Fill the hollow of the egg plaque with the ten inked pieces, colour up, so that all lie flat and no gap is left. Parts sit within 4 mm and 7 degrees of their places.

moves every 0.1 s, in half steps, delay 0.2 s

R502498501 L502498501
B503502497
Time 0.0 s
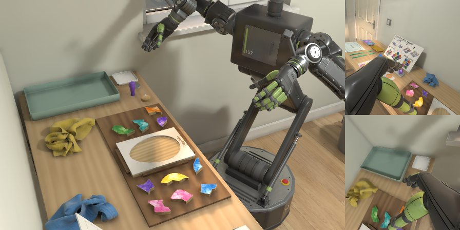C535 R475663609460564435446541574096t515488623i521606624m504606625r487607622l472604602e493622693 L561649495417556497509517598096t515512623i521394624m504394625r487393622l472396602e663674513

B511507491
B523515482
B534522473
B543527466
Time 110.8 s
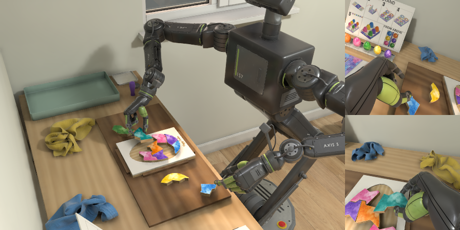C535 R464717532515583447404500473019t515523624i515569625m507545563r490542556l478541551e478660641 L535702457433561542554501584020t515478624i515428625m506457574r490460566l478461559e653654453

R503508488499516502500
hold
hold
hold
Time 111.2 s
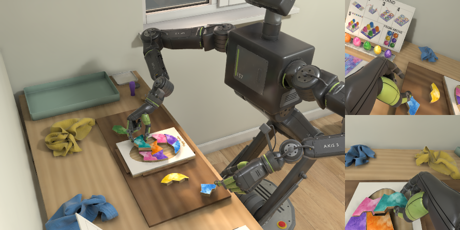C535 R465720526505583444400499490019t515523624i515569625m507545563r490542556l478541551e475666630 L535702457433561543554501584020t515478624i515428625m506457574r490460566l478461559e653654453

hold
R501500503498500499500
R504502505497502498500
R504504505497502498500
R502508504
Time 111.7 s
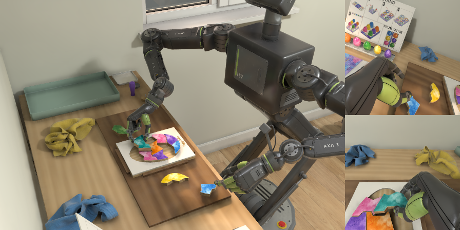C535 R465720527505582443400500491019t515523624i515569625m507545563r490542556l478541551e475667630 L535702457433561543554501584020t515478624i515428625m506457574r490460566l478461559e653654453

R503510502
R504508500
R504506500
R503508502
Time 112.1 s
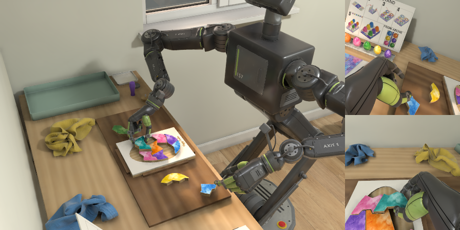C535 R466722527505582443400500491019t515523624i515569625m507545563r490542556l478541551e475668631 L535702457433561543554501584020t515478624i515428625m506457574r490460566l478461559e653654453

R502506501
R499502502
hold
hold
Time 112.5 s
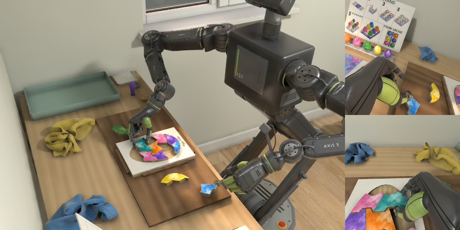C535 R466724527505582443400500491019t515523624i515569625m507545563r490542556l478541551e475669630 L535702457433561543554501584020t515478624i515428625m506457574r490460566l478461559e653654453

R501500503t500506499i501494499r500501500
Rt500501500i500499500r500500499
Rt500498500i500502500r500499500
Rt500496500i500504500r500499500
Rt500495500i500507500m500499502r500499502l500499502
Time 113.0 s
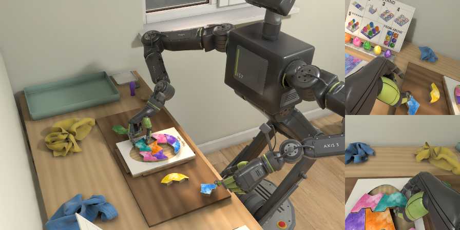C535 R466724527505582443400500491020t515522624i515569625m507545563r490542556l478541551e475669630 L535702457433561543554501584020t515478624i515428625m506457574r490460566l478461559e653654453

Rm500499506r500501504l500499503
Rt500499500i500504500m500498507r500500504
Ri500502500m500499507r500499503l501499505
Rm500500505r500497504
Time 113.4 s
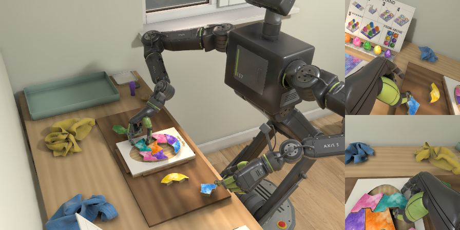C535 R466724527505582443400500491028t515517624i515575625m507544565r490541558l478540553e475669630 L535702457433561543554501584020t515478624i515428625m506457574r490460566l478461559e653654453

Ri500499500m500500504l500500504
Ri500499500r500500502l500500502
Rr500500502
Rr500501501
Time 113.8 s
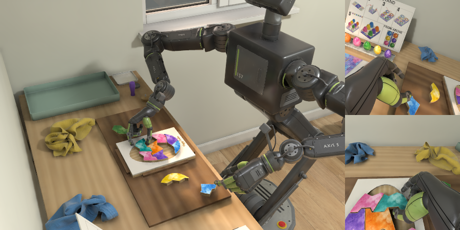C535 R466724527505582443400500491028t515517624i515576625m507543574r490539563l478539558e475669630 L535702457433561543554501584020t515478624i515428625m506457574r490460566l478461559e653654453

R502492501r500501501l500500501
R502478501r500501501e497484501
R497464505500498500500t500498500i500502500e497474508
R491456511498492499500e502472523
R483460520498480499500i500502500e509470546
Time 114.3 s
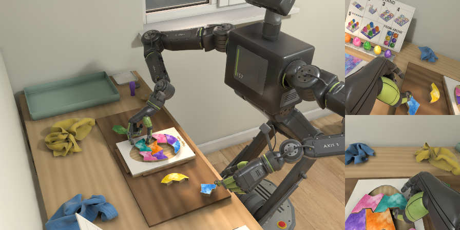C535 R466723527505582443400500491027t515517624i515576625m507543574r490540565l478539560e475668630 L535702457433561543554501584020t515478624i515428625m506457574r490460566l478461559e653654452

R470476533496468500500e518470566
R463492540494460499500
R462498542492458497500
R466498540493460496500e512458534
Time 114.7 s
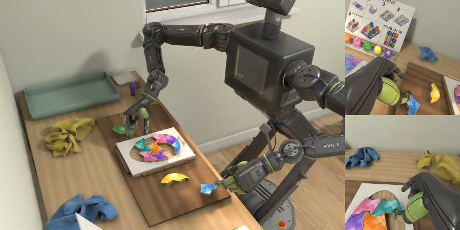C535 R463715531514581443403500478030t515516624i515578625m507543574r490540566l478539560e477662639 L535702457433561543554501584020t515478624i515428625m506457574r490460566l478461559e653654452

R473500532495466497500
R479498522496476500500
R481502519497482501500
R482504517498484499500
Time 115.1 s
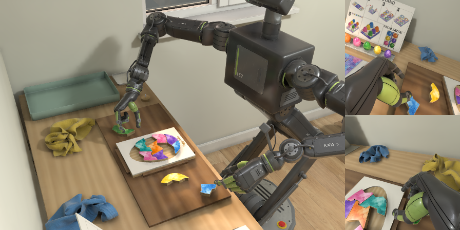C535 R456715539531578445413501451030t515516624i515578625m507543574r490540566l478539560e480654647 L535702457433561543554501584020t515478624i515428625m506457574r490460566l478461559e653653452

R484504514498482499500e502514504
R486504515498482499500
R484506518497480498500
R477518526498470496500
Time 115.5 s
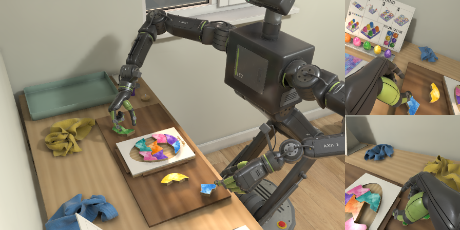C535 R452716542538577448420500440030t515516624i515578625m507543574r490540566l478539560e480652647 L535702457433561543554501584020t515478624i515428625m506457574r490460566l478461559e653654452

R473528532495464497500
R477524526495470497500
R485516517497480498500
R496506507498490499500
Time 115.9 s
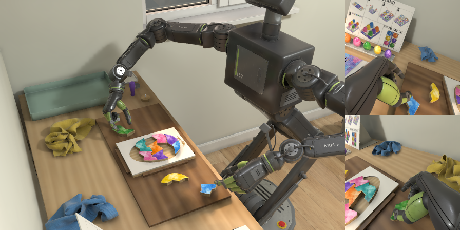C535 R447720547550575456433500425030t515516624i515578625m507543574r490540566l478539560e480664646 L535702457433561543554501584020t515478624i515428625m506457574r490460566l478461559e653654453

hold
R502498501
hold
hold
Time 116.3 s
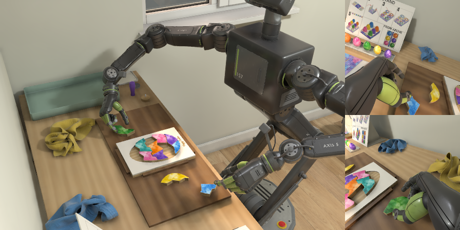C535 R445722550555573459441499419030t515516624i515578625m507543574r490540566l478539560e480667644 L535702457433561543554501584020t515478624i515428625m506457574r490460566l478461559e653654452

R500502500
R499508502
R501518503
R502524501t500505500i500495500
R502520501
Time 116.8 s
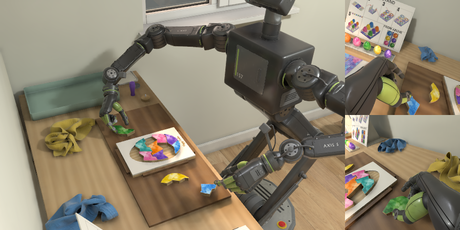C535 R445723550554573459440499420030t515516624i515578625m507543574r490540566l478539560e479668643 L535702457433561543554501584020t515478624i515428625m506457574r490460566l478461559e653654452

R502512501t500505500i500495500
Rt500504500i500495500
R502500501t500499500i500495500
Rt500502500i500497500
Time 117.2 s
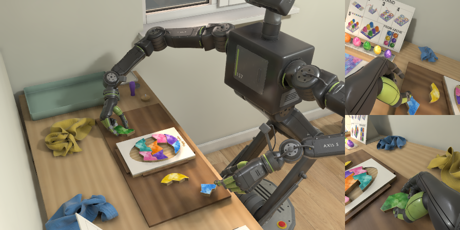C535 R445728550554573459440499420024t515520624i515574625m507543574r490540566l478539560e480670642 L535702457433561543554501584020t515478624i515428625m506457574r490460566l478461559e653654452

Rt501507499i501494499m500500498r500500499l501500498
Rt501512498i501491498m500500497r500500497
Rt501512498i502490498m500500497l501500497
Rt500513497i501488497m500500497r500500497
Rm500500497r500500497l501500497
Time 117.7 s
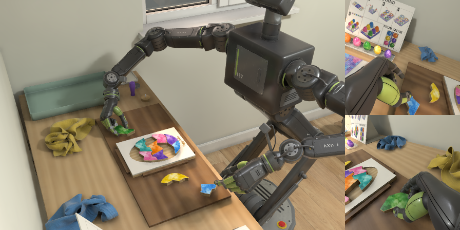C535 R445728550554573459440499420022t515521624i515571626m507543572r490540564l479539558e480670642 L535702457433561543554501584020t515478624i515428625m506457574r490460566l478461559e653654452

Rt501512498m500500497
Rm500500497r500500497l500500498
Rm500500497l500500498
Rt501513498m500500497r499501497l500500498e503514502
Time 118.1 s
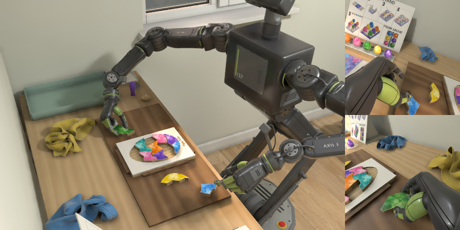C535 R445728550554573459440499420021t515521624i515571625m507543568r491540560l480539555e480670642 L535702457433561543554501584020t515478624i515428625m506457574r490460566l478461559e653654452

Re510528506
R502498501m500501498l500501499e510532504
R503498499e511532502
Rt501512498m500501498r500501499l500501499e510534499
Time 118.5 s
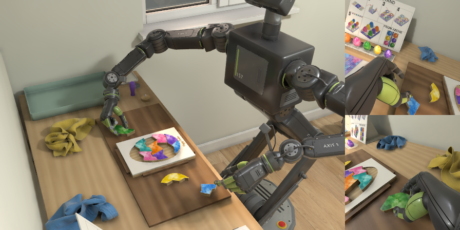C535 R445728550554573459440499420021t515521624i515571625m507543565r490541557l479539553e480673643 L535702457433561543554501584020t515478624i515428625m506457574r490460566l478461559e653654453

Re511536497
Re513536499
Rm500501500r500502499l500501499e512536496
R503498499e513538491
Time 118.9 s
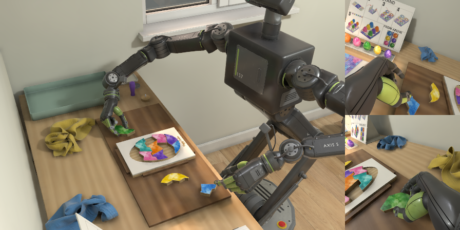C535 R445728550554573459440499420022t515521624i515571625m507544563r490541557l478541552e483680643 L535702457433561543554501584020t515478624i515428625m506457574r490460566l478461559e653654452

Re514538490
R503500499e513540487
R503498499500498500500e514540485
R503498499e514540481
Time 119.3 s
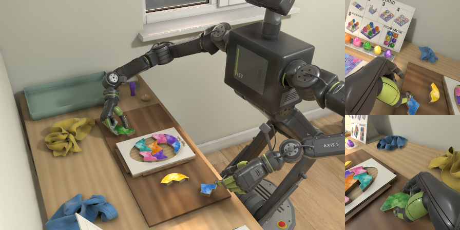C535 R445728550554573459440499420022t515521624i515571625m507545563r490543556l478542551e486688642 L535702457433561543554501584020t515478624i515428625m506457574r490460566l478461559e653654452

R501498498e517540477
Re519540474
Re518540471
R502492501e513530475
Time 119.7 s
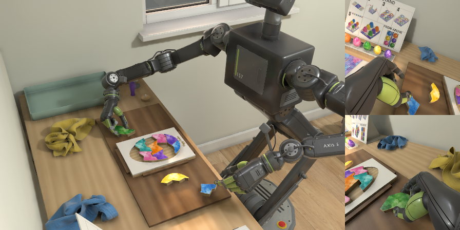C535 R445728550554573459441499419022t515521624i515571625m507545563r490543556l478542551e489697638 L535702457433561543554501584020t515478624i515428625m506457574r490460566l478461559e653654453

R503482499e507516485
R502474501500504500500
R501468503500512500500t500513498
R501474506500524500500
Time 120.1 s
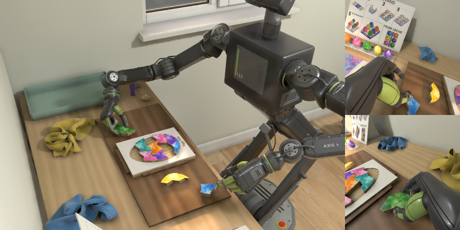C535 R445726550554573459440499420022t515521624i515571625m507545563r490543556l478542551e492703633 L535702457433561543554501584020t515478624i515428625m506457574r490460566l478461559e653654452

R505486508500536500500
R505494510500546500500
R507496511500552500500
R508498510500554500500
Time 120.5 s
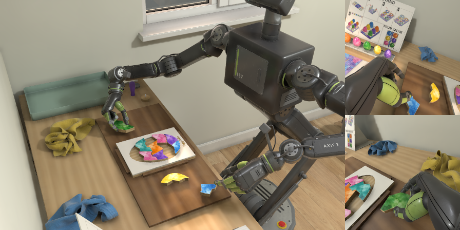C535 R445722550544574449425500434022t515521625i515571625m507545563r490543556l478542551e495703640 L535702457433561543554501584020t515478624i515428625m506457574r490460566l478461559e653654452

R507498507500554500500
R507498507500556500500e538530507
R507496507500556500500
R506498506500556500500
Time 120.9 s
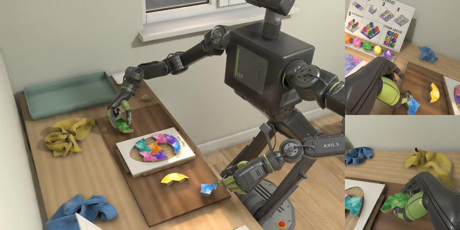C535 R445722552521574436405500468022t514521625i515571625m507545563r490543556l478542551e503705649 L535702457433561543554501584020t515478624i515428625m506457574r490460566l478461559e653654453

R507498504500556500500
R507500504501558498500
R505500503501558498500
R505498503501556498500
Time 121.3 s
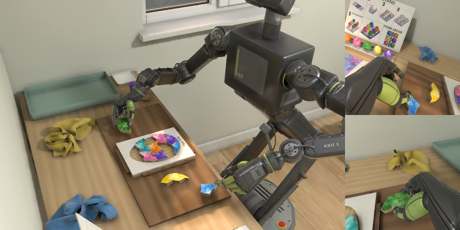C535 R446721553494573432400500510022t514521625i515571625m507545563r490543556l478542551e511715644 L535702457433561543554501584020t515478624i515428625m506457574r490460566l478461559e653654453

R505498503501556498500
R506502501503556499500
R507506500503556499500e513520419
R506510499500554500500
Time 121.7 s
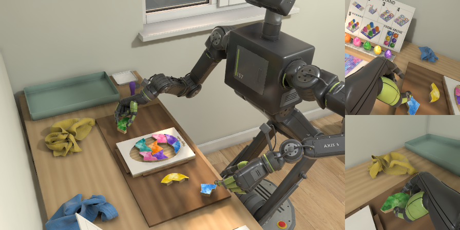C535 R446721555467573440413501550022t514521625i515571625m507545563r490543556l478542551e517724629 L535702457433561543554501584020t515478624i515428625m506457574r490460566l478461559e653654453

R503516499500550500500
R503516499501540498500e504504448
R502512501500526500500e494498472
R501510503500514500500e494498491
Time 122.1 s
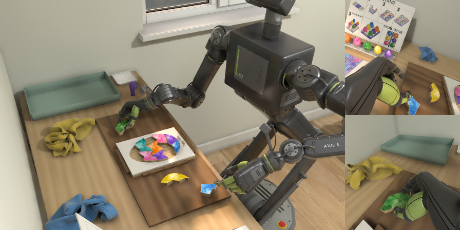C535 R446724555448574457438502578022t514521625i515571625m507545563r490543556l478542551e521728613 L535702457433561543554501584020t515478624i515428625m506457574r490460566l478461559e653654452

R501516503
R499514502
R499510502t501512497i502489498
Rt501506499i501495499
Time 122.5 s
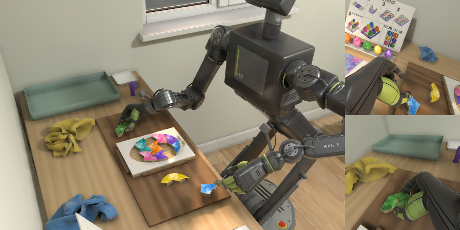C535 R446727555444574462446502584022t514521625i515571625m507545563r490543556l478542551e520728610 L535702457433561543554501584020t515478624i515428625m506457574r490460566l478461559e653654452

Rt500499500i499500500
Rt500497500i500502500
Rt500496500i500504500
Rt500495500i500506500m500499503r500498502l500499502
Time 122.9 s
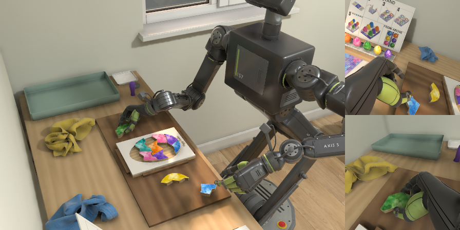C535 R446728555444574462445502584024t514520625i514572625m507545563r490543556l478542551e521728610 L535702457433561543554501584020t515478624i515428625m506457574r490460566l478461559e653654452

Ri500505500m500498507r500499504l500499503
Rt500498500m500498507r500497505l501497504
Rt501500500m500500507r500499506l501499505
hold
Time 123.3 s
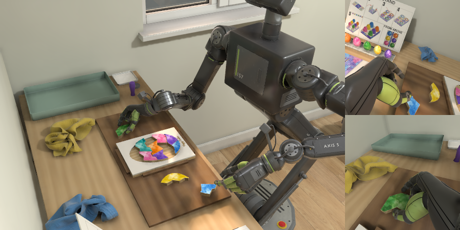C535 R446728555444574462445502584031t514515625i515578625m507544568r490542559l478540553e521728610 L535702457433561543554501584020t515478624i515428625m506457574r490460566l478461559e653654452

Rm500500503r500501503l500501503
Rr500500502l500500502
Rr500500502
hold
R502488501
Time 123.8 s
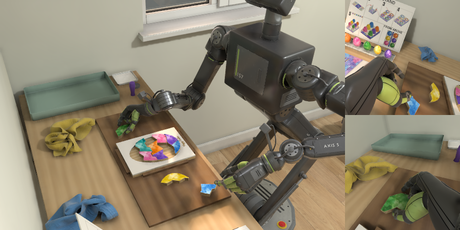C535 R446728555444574462445502584031t515515625i515578625m507543574r490541565l478539559e521728610 L535702457433561543554501584020t515478624i515428625m506457574r490460566l478461559e653654452

R502468501l501500501
R499454502
R499452502
R499464502
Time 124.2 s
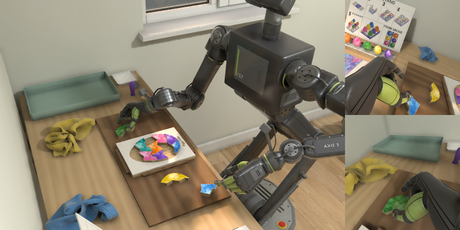C535 R446724555444574462445502584031t515515625i515578625m507543574r490541566l479539559e520728609 L535702457433561543554501584020t515478624i515428625m506457574r490460566l478461559e653654452

hold
hold
R501500503
hold
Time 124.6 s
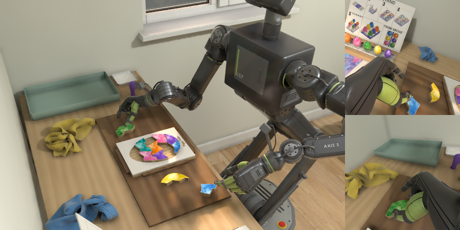C535 R446718555445574462445502584031t515515625i515578625m507543574r490541566l479539560e517726607 L535702457433561543554501584020t515478624i515428625m506457574r490460566l478461559e653654452

hold
Rt500497501i500505501
Rt500488501i500514501
Rt500479500i500521500
Rt500478498i501520498
Rt500485497i501513497
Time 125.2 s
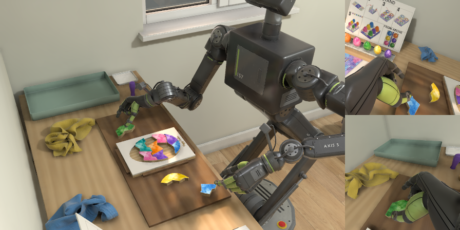C535 R446718555444574462445502584044t515507626i515589627m507543574r490541566l479539560e517726607 L535702457433561543554501584020t515478624i515428625m506457574r490460566l478461559e653654452

hold
hold
hold
hold
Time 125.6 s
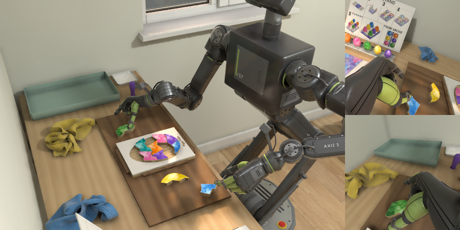C535 R446718555444574462445502584070t515488623i515603625m507543574r490541566l479539560e517726607 L535702457433561543554501584020t515478624i515428625m506457574r490460566l478461559e653654452

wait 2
R501498503501494498500t500511502i499494501
R501498503502486497500t500516501i499488501e492496521
R498500503503472495500t500515498i500490500
R495500504507460493500t500511492i500494498
R494498506510452492500t501512485i500493489
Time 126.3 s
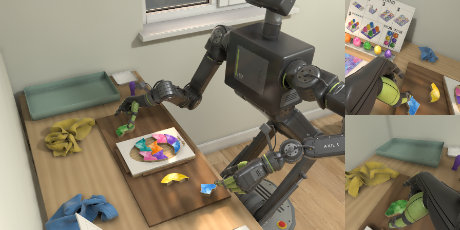C535 R446718555447575460441502581057t515497625i515595627m507543574r490541566l479539560e517726609 L535702457433561543554501584020t515478624i515428625m506457574r490460566l478461559e653654452

R495498504511446490500t501509486i501489482
R495500504511444490500t500504499i500496497l500500499e476480561
R495498504511444493500t500500498i500500496l500499500
R496498502512446496500t499500499i500499499l500499500
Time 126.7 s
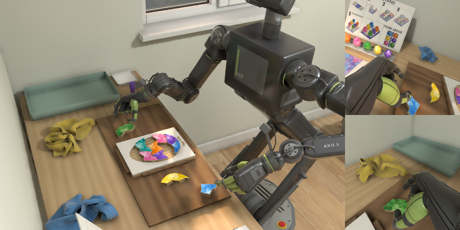C535 R446718555467580451418501557033t516514611i515581615m507543574r490541566l479539560e514724619 L535702457433561543554501584020t515478624i515428625m506457574r490460566l478461559e653654452

R494498501512446496500t500503496i501495495m500500499r500500499l500500499
R496498500514446497500t500501497i501498495m499500501r500499500l500501500
R496498500513444499500t500500501i499500500m499500500
R497500501512444500500t500499498i500501497m500500501r500500501
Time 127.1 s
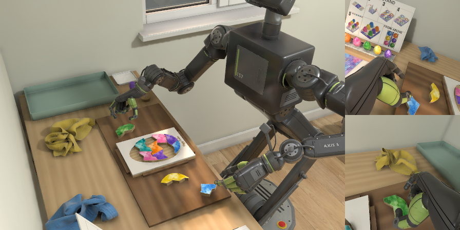C535 R446718555491586450402501519031t516515609i516579612m507543573r490541566l479539559e508719631 L535702457433561543554501584020t515478624i515428625m506457574r490460566l478461559e653654452

R497498501513446501500t500502499i500499500
R498498499512446503500t500499499i500501499
R498498496511444505500t500499500i500500499
R500500496511444505500
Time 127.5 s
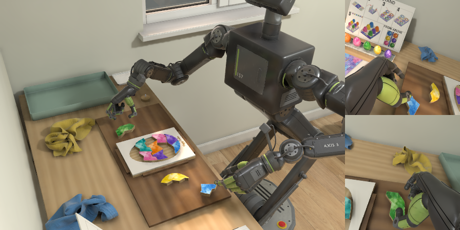C535 R446718555510591460403500478029t516516607i516578609m506543574r490540566l479539560e502711637 L535702457433561543554501584020t515478624i515428625m506457574r490460566l478461559e653654452

R501498498512444507500
R501498498511446509500
R501498498508446510500
R502500497508444510500
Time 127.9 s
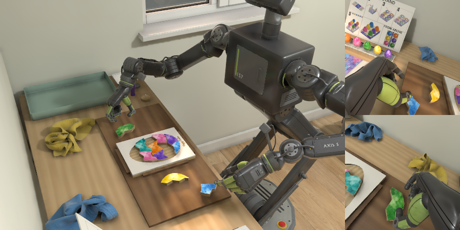C535 R446718555519595474420500440030t516515608i516578608m506543574r490540566l479539560e496705639 L535702457433561543554501584020t515478624i515428625m506457574r490460566l478461559e653654452

R502500497507444511500
R504498498506446513500
R504498500504444512500
R503498499503444514500
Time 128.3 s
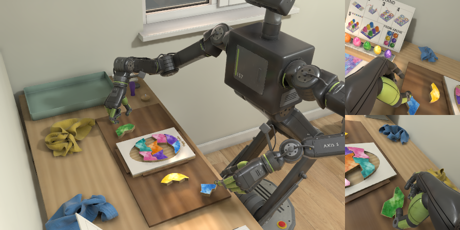C535 R447718554519598489451500413030t516515608i516578608m506543574r490540566l479539560e491700636 L535702457433561543554501584020t515478624i515428625m506457574r490460566l478461559e653654452

R504498498501444513500
R506504499501444513500
R504510500499446513500
R504520500497450512500
